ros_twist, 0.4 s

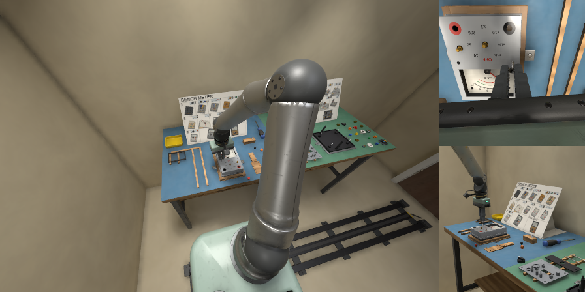R 466 5 103, 0 0 -100, -8 100 0, 8. Base. Head -14 48. Camera 8 131 727, 64 -16 -75, -24 -97 0

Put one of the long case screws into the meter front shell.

twist: {linear: {x: 0.000, y: 0.001, z: -0.014}, angular: {x: 0.00, y: 0.00, z: 0.00}}
gripper: {position: 0.000}
cmd_vel: {linear: {x: 0.000, y: 0.000}, angular: {z: 0.000}}
head: {pan: 0.00, tilt: 0.00}
